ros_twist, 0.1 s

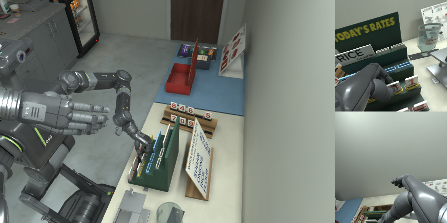R 409 -154 730, 20 78 -60, 97 -23 3, 96, tips 15 -12 123, 21 106 124, 4 106 125, -13 107 122, -28 104 102. L 400 126 127, 8 -38 -92, -99 -9 -5, 0, tips 16 -36 125, 16 -55 126, 6 -45 65, -10 -42 57, -22 -41 52. Base. Camera 710 -496 1106, -20 69 -70, 96 27 -1

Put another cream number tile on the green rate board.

right_twist: {linear: {x: 0.000, y: 0.000, z: 0.000}, angular: {x: 0.00, y: 0.00, z: 0.00}}
right_gripper: {position: 0.096}
right_thumb: {thumb_x: 0.000, thumb_y: 0.000, thumb_z: 0.000}
right_index: {index_x: 0.000, index_y: 0.000, index_z: 0.000}
right_middle: {middle_x: 0.000, middle_y: 0.000, middle_z: 0.000}
right_ring: {ring_x: 0.000, ring_y: 0.000, ring_z: 0.000}
right_little: {little_x: 0.000, little_y: 0.000, little_z: 0.000}
left_twist: {linear: {x: 0.000, y: 0.000, z: 0.000}, angular: {x: 0.00, y: 0.00, z: 0.00}}
left_gripper: {position: 0.002}
left_thumb: {thumb_x: -0.001, thumb_y: 0.016, thumb_z: 0.000}
left_index: {index_x: -0.006, index_y: -0.015, index_z: 0.000}
left_middle: {middle_x: 0.000, middle_y: 0.000, middle_z: 0.000}
left_ring: {ring_x: 0.000, ring_y: 0.000, ring_z: 0.000}
left_little: {little_x: 0.000, little_y: 0.000, little_z: 0.000}
cmd_vel: {linear: {x: 0.000, y: 0.000}, angular: {z: 0.00}}
